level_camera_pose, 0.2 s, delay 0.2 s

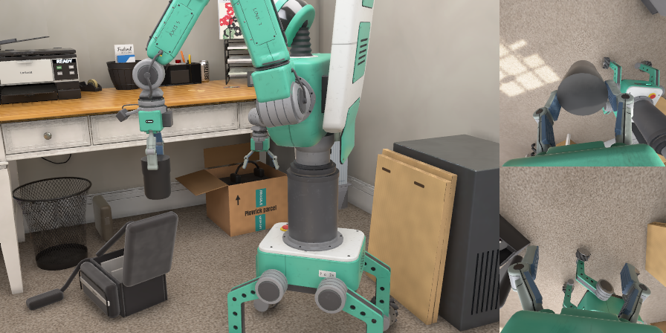R 29 572 2002, 0 100 0, 98 0 -17, 116. L -244 319 1207, 0 100 0, 3 0 100, 69. Base. Camera 1070, -1 27 96, 100 3 0
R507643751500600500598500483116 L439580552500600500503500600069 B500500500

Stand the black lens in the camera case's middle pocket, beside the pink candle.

L439579552500600500503500600060 B486498473
